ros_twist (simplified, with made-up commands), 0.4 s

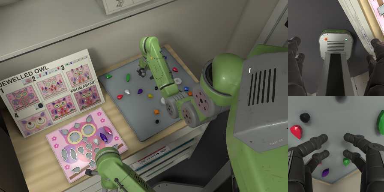R 307 -614 55, -2 -12 -99, 98 -19 0, 29, tips 18 -23 146, 18 23 147, -18 22 146, -18 -22 147. L 389 6 136, 0 0 -100, 0 -100 0, 126, tips 18 74 147, 18 -74 147, -18 -74 147, -18 74 147. Base. Camera 291 284 1224, 2 -54 -84, -99 -11 5

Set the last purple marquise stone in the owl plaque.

right_twist: {linear: {x: -0.129, y: -0.247, z: 0.001}, angular: {x: -0.09, y: 0.02, z: -0.62}}
right_gripper: {position: 0.030}
right_thumb: {thumb_x: 0.000, thumb_y: 0.000, thumb_z: 0.000}
right_index: {index_x: 0.000, index_y: 0.000, index_z: 0.000}
right_middle: {middle_x: 0.000, middle_y: 0.000, middle_z: 0.000}
right_ring: {ring_x: 0.000, ring_y: 0.000, ring_z: 0.000}
left_twist: {linear: {x: 0.000, y: 0.000, z: 0.000}, angular: {x: 0.00, y: 0.00, z: 0.00}}
left_gripper: {position: 0.126}
left_thumb: {thumb_x: 0.000, thumb_y: 0.000, thumb_z: 0.000}
left_index: {index_x: 0.000, index_y: 0.000, index_z: 0.000}
left_middle: {middle_x: 0.000, middle_y: 0.000, middle_z: 0.000}
left_ring: {ring_x: 0.000, ring_y: 0.000, ring_z: 0.000}
cmd_vel: {linear: {x: 0.000, y: 0.000}, angular: {z: 0.000}}
